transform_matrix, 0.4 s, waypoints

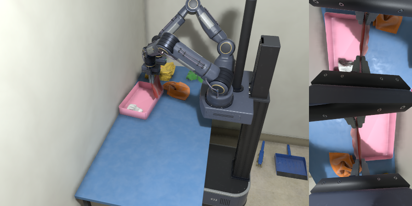R 497 -116 187, 1 8 -100, 100 -10 0, 6. L 507 -8 186, -1 -7 -100, -100 10 0, 5. Base. Camera 48 1450 1159, 23 -76 -60, -96 -27 -3
right matrix: 0.099 0.995 0.011 0.497 0.991 -0.099 0.084 -0.116 0.085 0.002 -0.996 0.187; gripper: 0.006
left matrix: -0.096 -0.995 -0.008 0.507 -0.993 0.096 -0.070 -0.008 0.071 0.002 -0.997 0.186; gripper: 0.005
base: 0.000 0.000 0.000

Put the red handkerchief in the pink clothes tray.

right matrix: 0.107 0.994 0.011 0.517 0.991 -0.108 0.085 -0.123 0.086 0.001 -0.996 0.191; gripper: 0.008
left matrix: -0.104 -0.995 -0.005 0.528 -0.992 0.104 -0.077 -0.016 0.077 -0.003 -0.997 0.189; gripper: 0.007
